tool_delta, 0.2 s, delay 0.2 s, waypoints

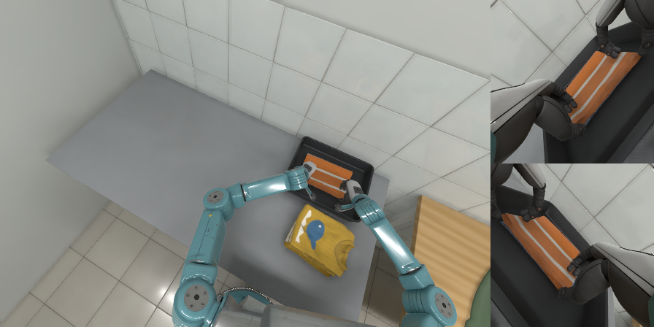R 481 869 340, 4 99 15, 25 -15 96, 36, tips 15 21 125, 21 72 125, 4 73 125. L 323 868 415, 10 99 12, -62 15 -77, 36, tips 15 -22 124, 21 -72 125, 4 -72 125. Base. Camera 1692, 6 88 47, 100 -7 0

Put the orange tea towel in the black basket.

R501500494499500500512t500493500i500507500m500507500 L500500494501500500513t500507500i500493500m500493500 B501499500
